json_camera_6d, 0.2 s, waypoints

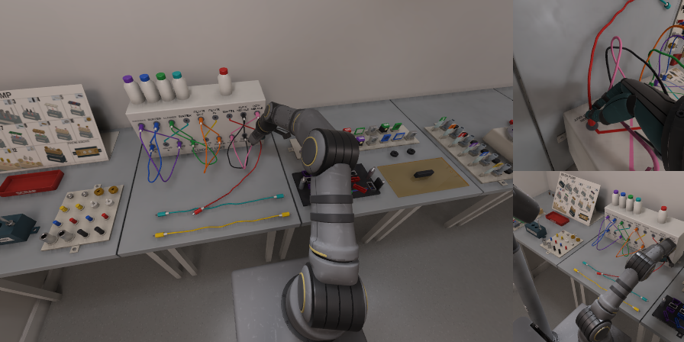R 8 -134 880, 12 -12 99, -80 57 17, 0, tips 16 30 105, 16 45 106, 6 37 55. Base. Head -10 51. Camera 675, 0 -63 -78
{"arm": {"position": [0.008, -0.134, 0.880], "rotation": [0.584, 0.811, 0.025, -0.802, 0.573, 0.168], "gripper": 0.000, "thumb": [0.016, 0.030, 0.105], "index": [0.016, 0.045, 0.106], "middle": [0.006, 0.037, 0.055]}, "base": [0.000, 0.000, 0.000], "head": [-0.174, 0.889]}

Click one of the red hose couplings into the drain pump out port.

{"arm": {"position": [0.004, -0.137, 0.885], "rotation": [0.585, 0.810, 0.028, -0.802, 0.573, 0.168], "gripper": 0.000, "thumb": [0.014, 0.042, 0.102], "index": [0.016, 0.034, 0.102], "middle": [0.006, 0.037, 0.055]}, "base": [0.000, 0.000, 0.000], "head": [-0.175, 0.889]}
